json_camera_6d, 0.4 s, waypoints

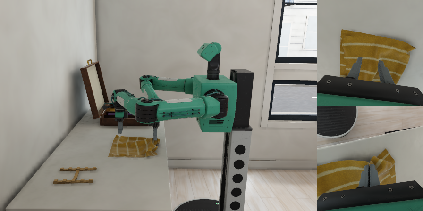R -20 198 1696, -1 99 -15, 1 -15 -99, 3. L -225 145 1668, -2 97 25, -2 -25 97, 41. Base. Camera 686, 2 -97 -25
{"right": {"position": [-0.020, 0.198, 1.696], "rotation": [1.000, 0.011, 0.013, 0.014, -0.149, -0.989], "gripper": 0.003}, "left": {"position": [-0.225, 0.145, 1.668], "rotation": [-1.000, -0.016, -0.022, -0.018, -0.251, 0.968], "gripper": 0.041}, "base": [0.000, 0.000, 0.000]}

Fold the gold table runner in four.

{"right": {"position": [-0.020, 0.223, 1.696], "rotation": [1.000, 0.012, 0.013, 0.012, 0.079, -0.997], "gripper": 0.000}, "left": {"position": [-0.225, 0.146, 1.668], "rotation": [-1.000, -0.015, -0.022, -0.018, -0.252, 0.968], "gripper": 0.041}, "base": [0.000, 0.000, 0.000]}
